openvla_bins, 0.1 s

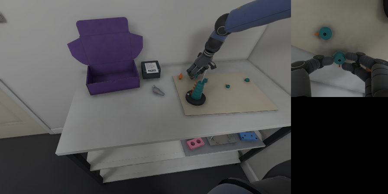R 335 -147 911, -10 54 84, -88 34 -32, 23, tips 0 -26 159, 15 23 160, -15 17 160. Base. Camera 594, 0 -69 -73

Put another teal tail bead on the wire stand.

124 118 115 130 127 124 14 128 128 128 128 128 128 128 128 128 128 128 128
